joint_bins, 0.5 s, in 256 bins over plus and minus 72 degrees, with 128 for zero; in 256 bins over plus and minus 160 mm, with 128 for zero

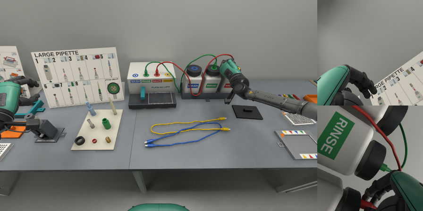R joints 73 48 -95 65 -57 -35 66, 736 -379 208, 79 -61 -5, 61 77 18, 6, tips 11 40 123, 25 60 127, 5 61 126, -10 43 56, -21 41 51. L joints 18 108 -54 125 -49 -57 146, 470 456 254, 81 17 -57, -55 -12 -82, 23, tips 15 -28 124, 24 -65 125, 7 -66 125, -10 -41 66, -22 -40 59. Torso joints 309. Base. Head 0 43. Camera 104 5 565, 69 0 -73, 0 -100 0

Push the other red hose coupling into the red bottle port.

128 128 128 129 129 128 127 0 128 128 128 128 128 128 128 127 127 128 128 128 128 129 127 128 127 129 128 130 129 125 61 128 128 128 128 128 128 128 128 128 128 128 128 128 128 128 128 128 128 128 128 128
